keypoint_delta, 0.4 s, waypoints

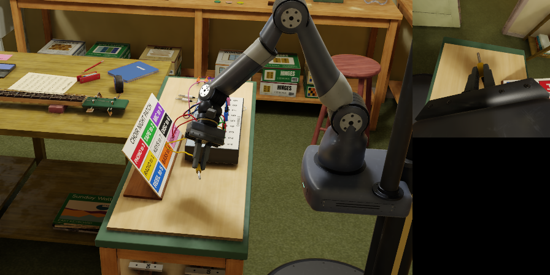R 0 850 1326, -17 68 -71, -91 -39 -16, 13. Base. Camera 998, 1 49 87, 100 -2 0

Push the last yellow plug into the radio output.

R521441560446507524480508519 B500500500
